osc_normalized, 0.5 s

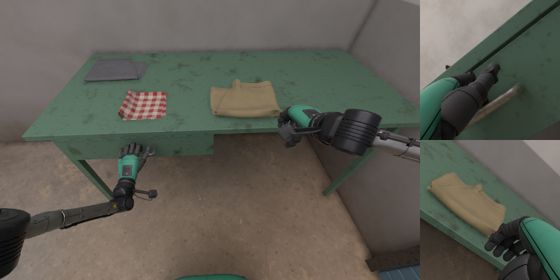R 480 -240 934, 26 0 -96, 96 0 26, 50, tips 15 15 125, 21 79 126, 4 79 125, -13 80 122, -27 82 110. L 609 261 682, 81 -1 -59, -59 -1 -81, 0, tips 64 -96 80, 23 -81 105, 5 -84 111, -13 -79 106, -32 -93 107. Base. Head -3 42. Camera 129 -4 1311, 67 -4 -75, -5 -100 1

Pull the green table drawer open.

[0.000, 0.000, 0.000, 0.000, 0.000, 0.000, -0.04, 0.000, 0.000, 0.000, 0.000, 0.000, 0.000, 0.000, 0.000, 0.000, 0.000, 0.000, 0.000, 0.000, 0.000, 0.000, -0.012, 0.001, -0.137, 0.000, 0.000, 0.000, 1.00, 0.000, 0.000, 0.000, 0.000, 0.000, 0.000, 0.000, 0.000, 0.000, 0.000, 0.000, 0.000, -0.002, -0.013, -0.001, 0.000, 0.000, 0.000, 0.000, 0.000]
